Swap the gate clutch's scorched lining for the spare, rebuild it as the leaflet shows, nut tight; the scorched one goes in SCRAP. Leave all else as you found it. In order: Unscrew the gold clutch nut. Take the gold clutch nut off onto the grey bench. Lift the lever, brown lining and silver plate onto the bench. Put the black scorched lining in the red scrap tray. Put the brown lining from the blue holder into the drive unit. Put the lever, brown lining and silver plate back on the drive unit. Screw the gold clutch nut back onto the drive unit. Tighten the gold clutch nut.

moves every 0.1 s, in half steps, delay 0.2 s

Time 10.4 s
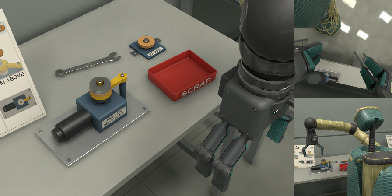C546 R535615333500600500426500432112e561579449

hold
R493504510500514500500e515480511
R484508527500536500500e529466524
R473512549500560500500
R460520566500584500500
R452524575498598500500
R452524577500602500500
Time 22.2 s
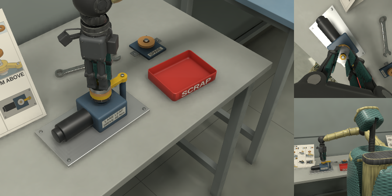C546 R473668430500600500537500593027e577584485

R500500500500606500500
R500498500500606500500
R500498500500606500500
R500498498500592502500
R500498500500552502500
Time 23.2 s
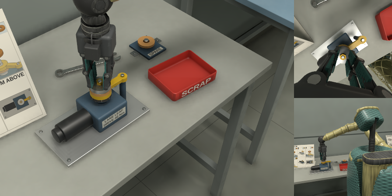C546 R473668430500600500599500484027e578570473

hold
R500500500500486500500
R500500500500446500500
R500500500500410500500
R500500500500396500500
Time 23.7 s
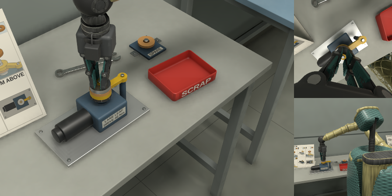C546 R473668430500600500600500494013e578572475

R500500500500394500500
R500500500500394500500
R500500500500392500500
R500500500498392500500
R500500500498394498500
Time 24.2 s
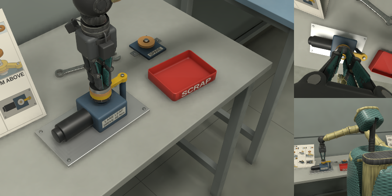C546 R473668430500600501561500579013e577584485

R500500500500394500500
R500500500500394500500
R500500500500394500500
R500500500500394500500
R500500500500394500500
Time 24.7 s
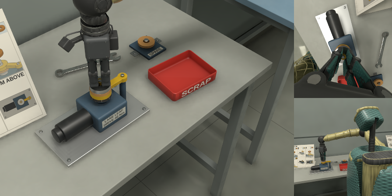C546 R473668430500600501465499594013e576594491

R500500500500394500500
R500500500500392498500
R500500500500394498500
R500500500500396500500
R500500500498398500500
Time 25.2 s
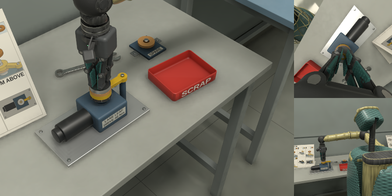C546 R473667430500600501402500521013e575603495

R500500500500398500500
R500500500500398500500
R500500500500398500500
R500500500500400500500
R500500500500400500500
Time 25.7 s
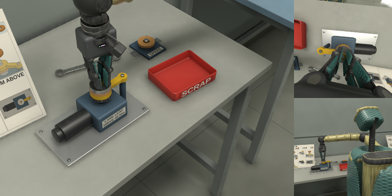C546 R473667430500600500427500431013e574610497

R500500500500398500500
R500500500500398500500
R500500498500400500500
R500500498500428500500
R500500498500470500500
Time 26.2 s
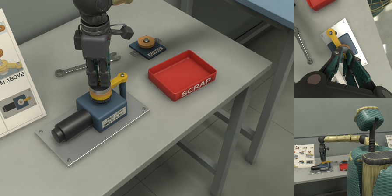C546 R473667430500600500514500401013e573615497

hold
hold
hold
R500500500500500500514
hold
hold
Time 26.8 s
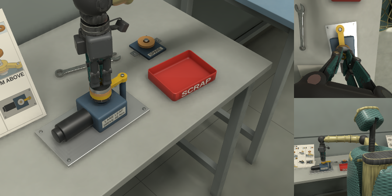C546 R473667430499600500536500407013e573616498

hold
hold
R500500498500530500500
R500500500500572500500
R500500500500596500500
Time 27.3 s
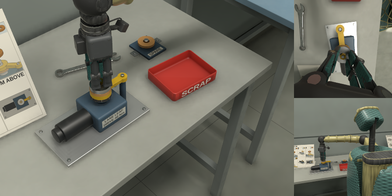C546 R473667430500600500533500406027e573616498

R500498500500602500500
R500500500500602500500
R500500500500600500500
R500498500500600500500
R500498500500602500500
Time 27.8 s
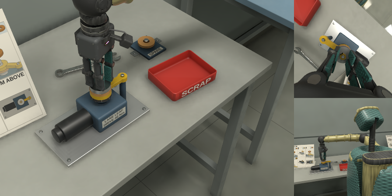C546 R473668430500600500439500421027e574610496

R500500500500602500500e502484496
R500500498500600500500
R500500500500602500500
R500498500500604502500
R502498500500606502500
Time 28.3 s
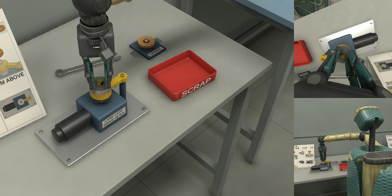C546 R473668430500600500400500504027e574604494

R500498500500606500500
R500500500498606500500
R500500498500606500500
R502500500500606500500
R500498500500606500500
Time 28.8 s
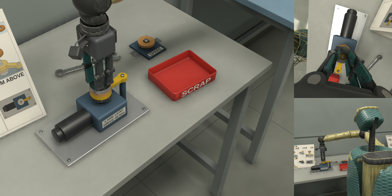C546 R473668430500600500450500587027e576595491

R500498500500606500500
R500498500500606500500
R500498500500606502500
R500498500500606502500
R500500500500606500500
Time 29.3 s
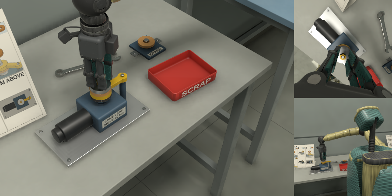C546 R473668430500600500537500593027e577587487

R500500498500606500500
R500500500500608500500e506454462
R500498500500608500500
R500498500500592500500
R500498500500552500500
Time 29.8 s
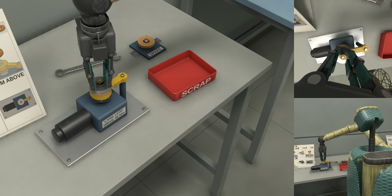C546 R473668430500600500600500508027e578574477

hold
hold
R500500500500500500473
R500500498
hold
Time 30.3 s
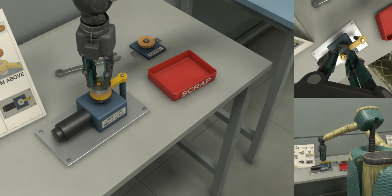C546 R473668430500600500599500484025e578571474

hold
R500500500500486500500
R500500500500446500500
R500500500500410500500
R500500500500396500500
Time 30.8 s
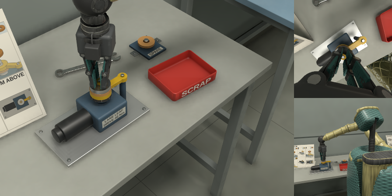C546 R473668430500600501600500502013e578573476

R500500500498394500500
R500500500498392500500
R500500500498392500500
R500500500500394500500
R500500500500394500500
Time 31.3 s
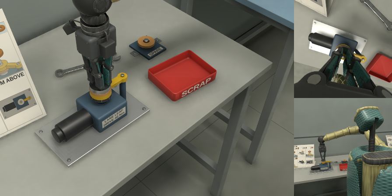C546 R473668430500600500552500585013e577585486

R500500500500394500500
R500500500498394500500
R500500500500394500500
R500500500500394500500
R500500500500394500500
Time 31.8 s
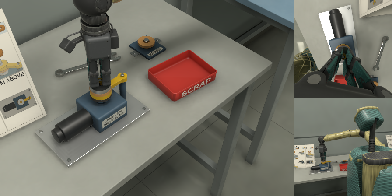C546 R473667430500600500456499590013e576595492

R500500500500394500500
R500500500500394500500
R500500500500394500500
R500500500500396498500
R500500500500396498500
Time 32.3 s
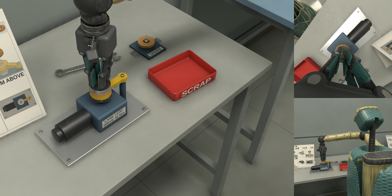C546 R473667430499600500401499511013e575604495

R500500500500398500500
R500500500500400500500
R500500500500398500500
R500500500500398500500
R500500500500398500500
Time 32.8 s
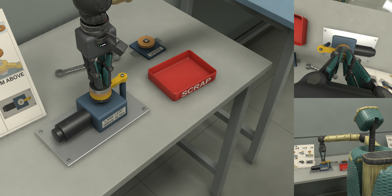C546 R473667430500600500434500425013e574611497

R500500500500398500500
R500500498500398500500
R500500498500400500500
R500500498500430500500
R500500500500470500500
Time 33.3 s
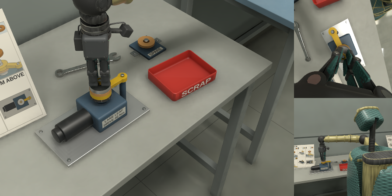C546 R473667430500600500523500403013e573616497

hold
hold
R500500500500500500514
hold
hold
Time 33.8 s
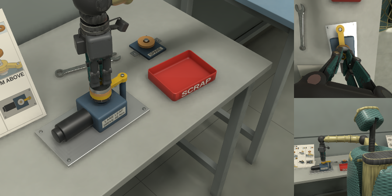C546 R473667430500600500536500407013e573616497

hold
R500500498500514500500
R500500498500552500500
R500498500500586500500
R500498500500598500500
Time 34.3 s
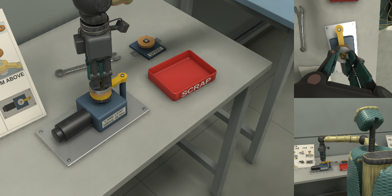C546 R473667430500600500527500404027e573616497

R500498500500600500500
R500500500500602500500
R500500500500602500500
R502498500500602500500e504484498
R500500500500600500500
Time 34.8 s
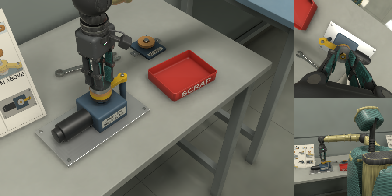C546 R473667430500600500439500421027e574611496

R500500500500600500500
R500498500500602500500
R500498500500604502500
R500500500500604502500
R500500500500606500500
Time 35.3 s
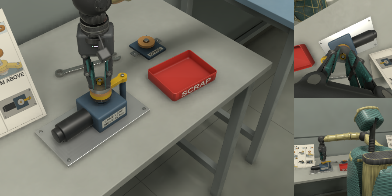C546 R473667430500600500401500514027e575603495

R500498498500606500500
R500498498500606500500
R502500500500606500500
R500500502500606500500
R500498500500606500500
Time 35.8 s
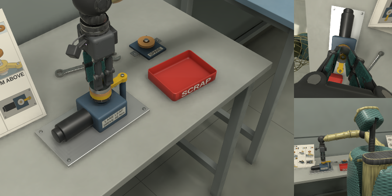C546 R473667430500600501459499591027e576595491

R500498498500606502500
R500498500500608502500
R500498500500608500500
R500498500500606500500
R500500498500606500500
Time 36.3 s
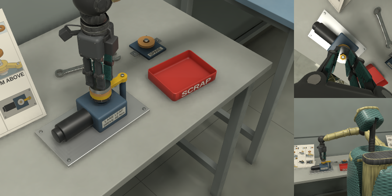C546 R473667430500600500555500583027e577584485

R502498500500606500500
R502498500500606500500
R500500500500604502500
R500500500500574502500
R500498500500532500500
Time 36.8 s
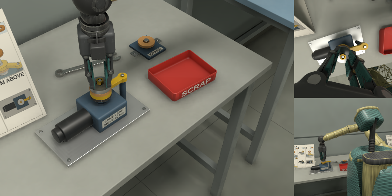C546 R473668430500600500600500498027e578573477

hold
R500500500500500500473
hold
hold
hold
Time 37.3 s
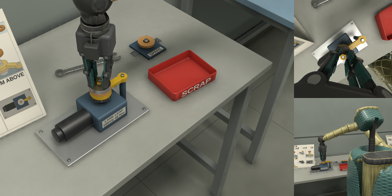C546 R473667430500600501599501484013e578572475

R500498500500498500500
R500498500500468500500
R500498500500424500500
R500498500500400500500
R500498500500394500500
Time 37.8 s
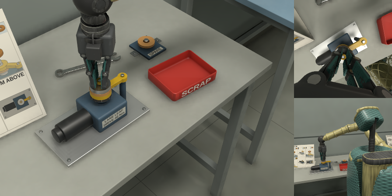C546 R473667430500600501599500511013e578575478

R500498500500394500500
R500498500498394500500
R500498500498392498500
R500498500500394500500
R500498500500394500500
